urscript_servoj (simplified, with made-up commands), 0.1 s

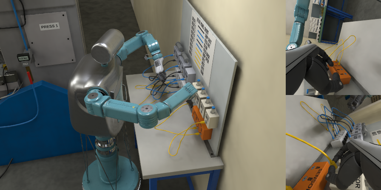R joints 103 26 -93 78 120 -55 -71, 561 -23 211, 36 12 -93, -32 95 0, 3, tips 17 34 106, 18 58 107, 6 45 63. L joints 99 63 -73 136 89 -59 -22, 405 138 267, 51 0 -86, -1 100 -1, 12, tips 18 -28 107, 18 -66 107, 7 -44 74. Torso joints 319. Base. Camera 456 -1292 1245, -11 79 -61, 99 12 -2
right: servoj([1.7967, 0.4462, -1.6154, 1.3577, 2.0859, -0.9645, -1.2422])
right: rq_move(248)
right: set_thumb([0.017, 0.034, 0.106])
right: set_index([0.018, 0.058, 0.107])
right: set_middle([0.006, 0.045, 0.063])
left: servoj([1.7356, 1.0950, -1.2669, 2.3768, 1.5494, -1.0250, -0.3767])
left: rq_move(224)
left: set_thumb([0.018, -0.028, 0.107])
left: set_index([0.018, -0.066, 0.107])
left: set_middle([0.007, -0.044, 0.074])
set_torso([0.319])
set_base([0.000, 0.000, 0.0000])

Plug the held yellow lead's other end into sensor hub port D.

right: servoj([1.7876, 0.4359, -1.6103, 1.3335, 2.0854, -0.9675, -1.2579])
right: rq_move(253)
right: set_thumb([0.018, 0.043, 0.102])
right: set_index([0.020, 0.049, 0.102])
left: servoj([1.7319, 1.1181, -1.2607, 2.3821, 1.5722, -1.0279, -0.3966])
left: set_thumb([0.018, -0.027, 0.107])
left: set_middle([0.007, -0.044, 0.075])
set_base([0.000, 0.000, 0.0001])
